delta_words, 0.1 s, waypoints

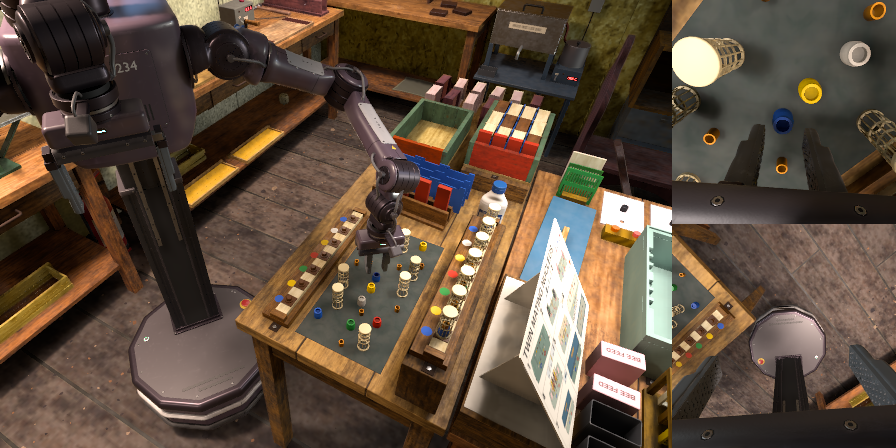R -286 369 464, 0 100 0, -90 0 -43, 110. L 118 818 732, 0 100 0, -98 0 -20, 32. Base. Camera 864, 1 68 74, 100 -2 0

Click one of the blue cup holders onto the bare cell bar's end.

R near 1 tipaway 0 L right 1 down 21 near 2 tipaway 0 B500500499
